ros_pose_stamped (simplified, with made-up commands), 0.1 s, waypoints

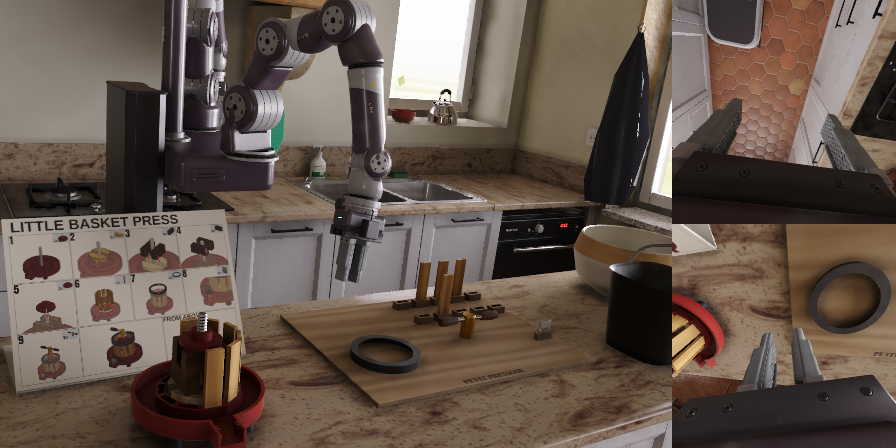R 142 -514 188, -20 -15 -97, 97 8 -22, 22. L 190 415 353, 0 0 -100, 0 100 0, 94. Base. Camera -546 -1574 623, 50 82 -26, 86 -50 10
right_pose: {position: {x: 0.1423, y: -0.5138, z: 0.1878}, orientation: {x: -0.668, y: -0.733, z: 0.125, w: 0.026}}
right_gripper: {position: 0.0217}
left_pose: {position: {x: 0.1904, y: 0.4152, z: 0.3534}, orientation: {x: 0.000, y: -1.000, z: 0.000, w: 0.000}}
left_gripper: {position: 0.0940}
base: {forward: 0.0000, left: 0.0000, turn_left: 0.000}

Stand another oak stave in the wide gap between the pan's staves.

right_pose: {position: {x: 0.2633, y: -0.4573, z: 0.1871}, orientation: {x: -0.489, y: -0.868, z: 0.078, w: 0.038}}
left_pose: {position: {x: 0.1900, y: 0.4144, z: 0.3537}, orientation: {x: 0.000, y: -1.000, z: 0.000, w: 0.000}}
base: {forward: 0.0002, left: 0.0000, turn_left: 0.000}
